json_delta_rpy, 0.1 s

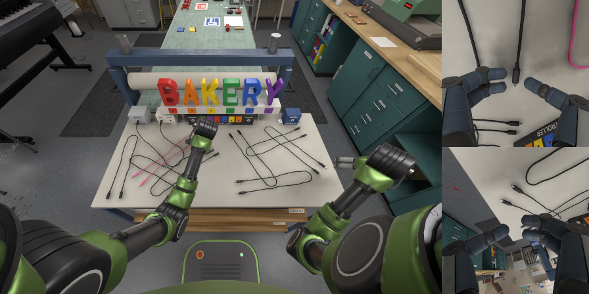R 424 -482 136, 48 12 -87, 10 98 19, 17, tips 0 -17 129, 12 17 131, -12 16 130. L 592 76 19, 3 -6 -100, 87 49 0, 23, tips 0 21 130, 12 -20 131, -12 -20 131. Base. Head 0 55. Camera 105 -2 720, 57 0 -82, 0 -100 0

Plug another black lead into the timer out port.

{"right": {"position": {"x": 0.0, "y": 0.3, "z": 0.2}}, "left": {"position": {"x": 0.0, "y": 0.2, "z": -3.3}, "grip": 0.16, "thumb": {"thumb_x": 0.0, "thumb_y": -0.5, "thumb_z": 2.0}, "index": {"index_x": 0.0, "index_y": 1.5, "index_z": 1.0}, "middle": {"middle_x": 0.0, "middle_y": 1.5, "middle_z": 1.0}}}
